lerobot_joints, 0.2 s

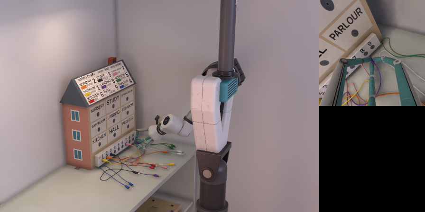R joints 61 72 -119 93 -28 -40 -69, 590 -504 37, 79 -22 -58, -62 -26 -74, 7, tips 0 -10 198, 9 6 199, -8 5 199. Torso joints 522. Base. Camera -472 1439 1011, 41 -85 -33, -90 -43 -1
{"j1.pos": 61.0, "j2.pos": 71.7, "j3.pos": -118.7, "j4.pos": 93.1, "j5.pos": -28.3, "j6.pos": -39.6, "j7.pos": -69.4, "grip.pos": 4, "thumb_x.pos": 0.0, "thumb_y.pos": -9.7, "thumb_z.pos": 197.9, "index_x.pos": 8.6, "index_y.pos": 5.5, "index_z.pos": 198.9, "middle_x.pos": -8.3, "middle_y.pos": 4.9, "middle_z.pos": 198.8, "t1.pos": 521.7, "forward.pos": 0.0, "left.pos": 0.0, "turn_left.pos": 0.0}

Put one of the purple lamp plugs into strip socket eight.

{"j1.pos": 62.5, "j2.pos": 71.2, "j3.pos": -119.2, "j4.pos": 93.3, "j5.pos": -24.2, "j6.pos": -38.6, "j7.pos": -73.1, "grip.pos": 6, "thumb_x.pos": 0.0, "thumb_y.pos": -2.4, "thumb_z.pos": 195.5, "index_x.pos": -15.4, "index_y.pos": -2.6, "index_z.pos": 188.9, "middle_x.pos": 15.6, "middle_y.pos": -3.0, "middle_z.pos": 188.9, "t1.pos": 521.7, "forward.pos": -0.1, "left.pos": -0.1, "turn_left.pos": 0.0}
